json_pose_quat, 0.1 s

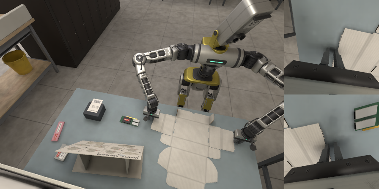R 406 -357 17, 0 -1 -100, -10 -100 1, 15. L 458 231 16, 0 1 -100, -9 -100 -1, 15. Base. Camera 939 -297 1008, -59 -14 -79, -21 98 -1
{"right": {"position": [0.406, -0.357, 0.017], "rotation": [0.007, 0.999, -0.048, 0.001], "gripper": 0.015}, "left": {"position": [0.458, 0.231, 0.016], "rotation": [0.004, -0.999, 0.043, 0.003], "gripper": 0.015}, "base": [0.000, 0.000, 0.000]}

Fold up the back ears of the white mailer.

{"right": {"position": [0.407, -0.350, 0.045], "rotation": [0.002, 0.999, -0.047, 0.002], "gripper": 0.016}, "left": {"position": [0.458, 0.223, 0.044], "rotation": [-0.001, -0.999, 0.044, 0.003], "gripper": 0.016}}
